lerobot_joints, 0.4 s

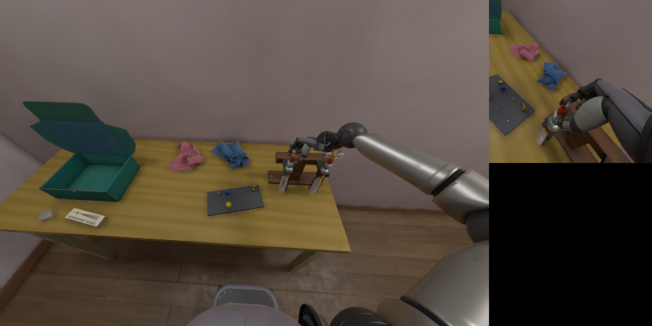R joints 113 61 62 95 -59 -42 5, 544 -158 252, -16 38 -91, 92 38 0, 15, tips 12 20 104, 13 59 106, 6 36 61, -8 34 55. Torso joints 844. Base. Camera 129 1 694, 65 3 -76, 5 -100 0
{"j1.pos": 112.9, "j2.pos": 61.1, "j3.pos": 62.1, "j4.pos": 94.6, "j5.pos": -58.7, "j6.pos": -42.3, "j7.pos": 5.4, "grip.pos": 19, "thumb_x.pos": 12.4, "thumb_y.pos": 20.0, "thumb_z.pos": 104.4, "index_x.pos": 13.0, "index_y.pos": 58.8, "index_z.pos": 105.5, "middle_x.pos": 5.7, "middle_y.pos": 36.3, "middle_z.pos": 61.0, "ring_x.pos": -8.4, "ring_y.pos": 34.0, "ring_z.pos": 54.6, "t1.pos": 844.1, "forward.pos": 0.0, "left.pos": 0.0, "turn_left.pos": 0.0}

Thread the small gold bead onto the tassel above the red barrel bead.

{"j1.pos": 117.6, "j2.pos": 58.0, "j3.pos": 65.3, "j4.pos": 95.7, "j5.pos": -60.5, "j6.pos": -47.0, "j7.pos": 13.9, "grip.pos": 19, "thumb_x.pos": 12.6, "thumb_y.pos": 20.7, "thumb_z.pos": 104.3, "index_x.pos": 13.0, "index_y.pos": 58.4, "index_z.pos": 105.5, "middle_x.pos": 5.7, "middle_y.pos": 36.6, "middle_z.pos": 61.7, "ring_x.pos": -8.4, "ring_y.pos": 34.1, "ring_z.pos": 54.8, "t1.pos": 844.6, "forward.pos": -0.2, "left.pos": -0.1, "turn_left.pos": 0.0}
